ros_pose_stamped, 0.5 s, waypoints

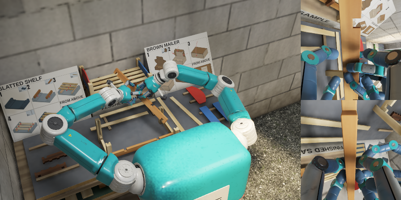R 507 15 227, 31 63 -71, 27 65 70, 14, tips 0 -14 122, 13 0 123, 0 13 122, -14 0 123. L 511 46 248, 46 -74 -49, 57 -18 80, 53, tips 0 33 123, 33 0 123, 0 -33 123, -33 0 123. Base. Camera -669 468 1293, 69 -30 -66, -41 -91 -2
right_pose: {position: {x: 0.5068, y: 0.0150, z: 0.2271}, orientation: {x: 0.190, y: 0.905, z: 0.370, w: 0.093}}
right_gripper: {position: 0.0143}
right_thumb: {thumb_x: 0.0000, thumb_y: -0.0143, thumb_z: 0.1217}
right_index: {index_x: 0.0128, index_y: 0.0000, index_z: 0.1227}
right_middle: {middle_x: 0.0000, middle_y: 0.0133, middle_z: 0.1223}
right_ring: {ring_x: -0.0144, ring_y: 0.0000, ring_z: 0.1225}
left_pose: {position: {x: 0.5114, y: 0.0455, z: 0.2476}, orientation: {x: 0.767, y: 0.395, z: 0.041, w: 0.503}}
left_gripper: {position: 0.0532}
left_thumb: {thumb_x: 0.0000, thumb_y: 0.0333, thumb_z: 0.1227}
left_index: {index_x: 0.0330, index_y: 0.0000, index_z: 0.1228}
left_middle: {middle_x: 0.0000, middle_y: -0.0334, middle_z: 0.1232}
left_ring: {ring_x: -0.0332, ring_y: 0.0000, ring_z: 0.1230}
base: {forward: 0.0000, left: 0.0000, turn_left: 0.000}

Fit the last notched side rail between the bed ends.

right_pose: {position: {x: 0.4637, y: 0.0225, z: 0.2557}, orientation: {x: -0.004, y: 0.951, z: 0.298, w: 0.080}}
right_gripper: {position: 0.0005}
right_thumb: {thumb_x: 0.0000, thumb_y: 0.0047, thumb_z: 0.1091}
right_index: {index_x: -0.0172, index_y: 0.0000, index_z: 0.1012}
right_middle: {middle_x: 0.0000, middle_y: -0.0147, middle_z: 0.1013}
right_ring: {ring_x: 0.0152, ring_y: 0.0000, ring_z: 0.1017}
left_pose: {position: {x: 0.4776, y: 0.1057, z: 0.3280}, orientation: {x: 0.892, y: 0.379, z: 0.016, w: 0.247}}
left_gripper: {position: 0.0536}
left_thumb: {thumb_x: 0.0000, thumb_y: 0.0333, thumb_z: 0.1226}
left_index: {index_x: 0.0340, index_y: 0.0000, index_z: 0.1228}
left_middle: {middle_x: 0.0000, middle_y: -0.0337, middle_z: 0.1232}
left_ring: {ring_x: -0.0328, ring_y: 0.0000, ring_z: 0.1229}
base: {forward: -0.0001, left: 0.0000, turn_left: 0.000}
